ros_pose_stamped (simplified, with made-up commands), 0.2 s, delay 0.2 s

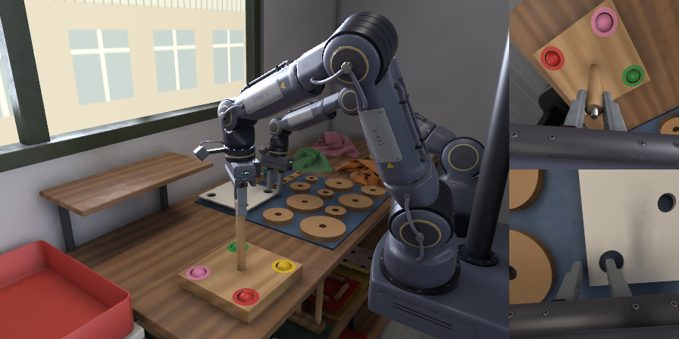R 654 -177 50, 0 17 -98, 100 0 0, 32. L 434 290 206, 0 0 -100, 78 -62 0, 21. Base. Camera -85 923 591, 57 -75 -34, -80 -60 0
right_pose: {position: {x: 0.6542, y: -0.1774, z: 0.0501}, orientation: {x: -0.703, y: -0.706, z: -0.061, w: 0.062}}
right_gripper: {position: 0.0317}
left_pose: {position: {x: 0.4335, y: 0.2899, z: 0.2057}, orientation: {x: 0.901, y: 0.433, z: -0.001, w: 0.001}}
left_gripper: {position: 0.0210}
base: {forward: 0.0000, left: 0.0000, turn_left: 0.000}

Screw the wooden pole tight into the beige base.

right_pose: {position: {x: 0.6543, y: -0.1774, z: 0.0500}, orientation: {x: -0.703, y: -0.706, z: -0.061, w: 0.062}}
left_pose: {position: {x: 0.4333, y: 0.2904, z: 0.2051}, orientation: {x: 0.957, y: 0.290, z: -0.001, w: 0.001}}
left_gripper: {position: 0.0151}
base: {forward: 0.0001, left: 0.0000, turn_left: 0.000}
